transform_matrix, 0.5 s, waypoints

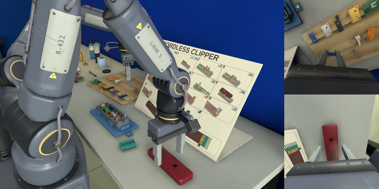R 348 -298 40, 0 0 -100, -100 2 0, 68. L 519 193 80, 0 0 -100, 44 90 0, 29. Base. Camera 17 -665 469, 50 74 -44, 82 -57 -3
right matrix: -0.020 -1.000 0.000 0.348 -1.000 0.020 -0.002 -0.298 0.002 0.000 -1.000 0.040; gripper: 0.068
left matrix: -0.897 0.443 0.000 0.519 0.443 0.897 -0.002 0.193 -0.001 -0.002 -1.000 0.080; gripper: 0.029
base: 0.000 0.000 0.000

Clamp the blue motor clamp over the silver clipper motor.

right matrix: -0.020 -1.000 0.000 0.348 -1.000 0.020 -0.002 -0.299 0.002 0.000 -1.000 0.040
left matrix: -0.768 0.640 0.001 0.476 0.640 0.768 -0.003 0.149 -0.002 -0.002 -1.000 0.110; gripper: 0.021
base: 0.000 0.000 0.001
